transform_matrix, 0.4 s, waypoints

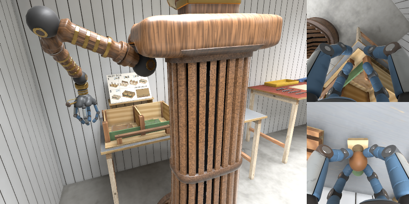R 793 -310 96, 0 0 -100, 49 87 0, 40, tips 0 -29 178, 30 0 179, 0 30 179, -29 0 179. L 323 583 269, 0 0 -100, 11 99 0, 44, tips 0 32 179, 31 0 179, 0 -32 179, -31 0 179. Base. Camera -782 474 683, 91 -28 -30, -31 -95 -7
right matrix: -0.871 0.491 0.004 0.793 0.491 0.871 -0.002 -0.310 -0.004 0.000 -1.000 0.096; gripper: 0.040; thumb: 0.000 -0.029 0.178; index: 0.030 0.000 0.179; middle: 0.000 0.030 0.179; ring: -0.029 0.000 0.179
left matrix: -0.994 0.108 -0.003 0.323 0.108 0.994 0.002 0.583 0.004 0.002 -1.000 0.269; gripper: 0.044; thumb: 0.000 0.032 0.179; index: 0.031 0.000 0.179; middle: 0.000 -0.032 0.179; ring: -0.031 0.000 0.179
base: 0.000 0.000 0.000

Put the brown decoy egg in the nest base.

right matrix: -0.867 0.498 -0.001 0.764 0.498 0.867 0.001 -0.276 0.001 0.000 -1.000 0.204; gripper: 0.025; thumb: 0.000 -0.024 0.177; index: 0.023 0.000 0.176; middle: 0.000 0.022 0.176; ring: -0.021 0.000 0.175
left matrix: -0.994 0.108 -0.003 0.323 0.108 0.994 0.002 0.583 0.003 0.002 -1.000 0.269; thumb: 0.000 0.031 0.179; middle: 0.000 -0.031 0.179
